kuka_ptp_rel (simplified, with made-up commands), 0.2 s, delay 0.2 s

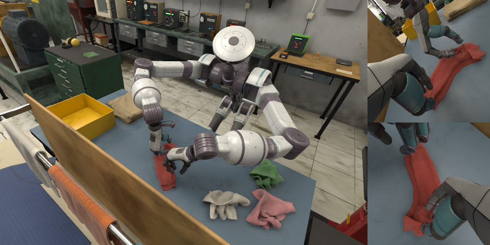R joints 137 28 -100 86 105 -89 56, 741 -36 76, -69 1 -73, 73 0 -69, 32, tips 21 32 153, 30 84 155, 6 85 155. L joints 120 41 -73 83 104 -71 -35, 844 122 100, -1 0 -100, -26 97 0, 20, tips 21 -38 153, 30 -78 154, 6 -79 154. Torso joints 267. Base. Camera 1312 462 825, -65 -45 -61, -60 80 5

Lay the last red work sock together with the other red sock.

R: PTP_REL {A1 1.33, A2 1.82, A3 -0.09, A4 5.40, A5 -5.48, A6 2.93, A7 4.18}
R: GRIP(40.2)
R: SET_thumb({thumb_x -0.1, thumb_y -1.4, thumb_z 0.0})
R: SET_index({index_x 0.0, index_y 1.6, index_z 0.0})
R: SET_middle({middle_x 0.0, middle_y 1.6, middle_z 0.0})
L: PTP_REL {A1 0.00, A2 0.03, A3 0.01, A4 0.05, A5 0.00, A6 0.01, A7 0.02}
L: GRIP(20.4)
